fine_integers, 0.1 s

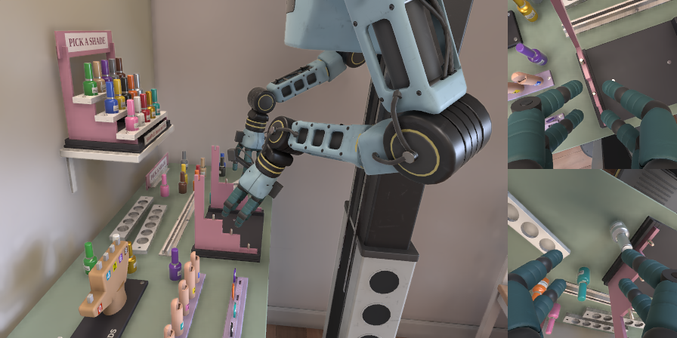R 209 -295 104, 16 7 -98, -43 90 -1, 60, tips 19 -38 131, 19 38 131, -19 38 131, -19 -38 131. L 198 -5 121, 45 -10 -89, -32 -95 -6, 19, tips 19 18 131, 19 -18 131, -19 -18 131, -19 18 131. Base. Camera 127 686 511, 5 -93 -37, -100 -8 6
20860,-29538,10380,-6624,28938,433,6016,1857,-3833,13119,1857,3803,13084,-1857,3823,13128,-1857,-3846,13120,19828,-462,12144,29859,-5121,7386,1927,1863,1776,13134,1857,-1771,13103,-1857,-1762,13099,-1857,1767,13065,0,0,0

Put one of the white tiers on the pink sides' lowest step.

22019,-36003,7324,-11748,28159,501,6083,1857,-3853,13119,1857,3901,13059,-1857,3916,13102,-1857,-3951,13098,19437,23,12576,28336,-11801,4828,1977,1863,1749,13139,1857,-1778,13098,-1857,-1768,13094,-1857,1776,13060,-8,-8,-1
